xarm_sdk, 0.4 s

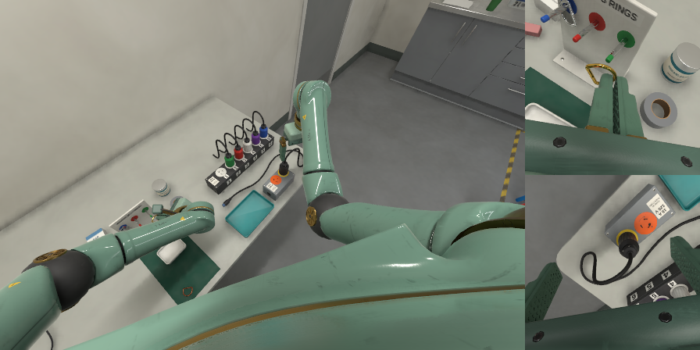R 473 -281 239, 0 0 -100, 0 100 0, 110. L 454 209 115, 48 68 -56, 82 -58 0, 2. Base. Camera 88 -23 773, 53 -18 -83, -32 -95 0
right.set_servo_cartesian([472.5, -280.9, 239.2, 180.0, 0.0, -180.0])
right.set_gripper_position(850)
left.set_servo_cartesian([453.7, 209.0, 114.7, 179.5, -56.2, 55.0])
left.set_gripper_position(19)
base.move(0.0, 0.0, 0.0)

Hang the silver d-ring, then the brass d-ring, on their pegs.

left.set_servo_cartesian([465.0, 218.1, 103.9, 179.6, -56.3, 51.1])
left.set_gripper_position(2)
base.move(0.1, 0.0, 0.0)
